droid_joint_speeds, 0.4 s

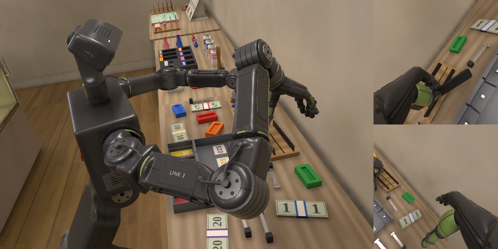R joints 107 62 -67 109 -97 98 -134, 458 -282 382, 0 0 -100, 100 0 0, 96, tips 15 -12 123, 21 106 124, 4 106 125, -13 107 122, -28 104 102. L joints 75 27 -76 76 70 -61 10, 600 71 108, -5 4 -100, -78 62 7, 0, tips 15 -41 123, 24 -53 125, 6 -53 125, -10 -42 56, -22 -42 51. Torso joints 455. Base. Camera -1 -879 847, 25 81 -53, 92 -37 -12

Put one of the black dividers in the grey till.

[0.00, 0.00, 0.00, 0.00, 0.00, 0.00, 0.00, 0.00, 0.000, 0.000, 0.000, 0.000, 0.000, 0.000, 0.000, 0.000, 0.000, 0.000, 0.000, 0.000, 0.000, 0.000, 0.000, 0.01, 0.05, -0.01, 0.13, 0.36, -0.24, -0.65, 1.00, 0.000, 0.000, 0.000, 0.000, 0.000, 0.000, 0.000, 0.000, 0.000, 0.000, 0.000, 0.000, 0.000, 0.000, 0.000, -0.001, 0.000, 0.000, 0.000]
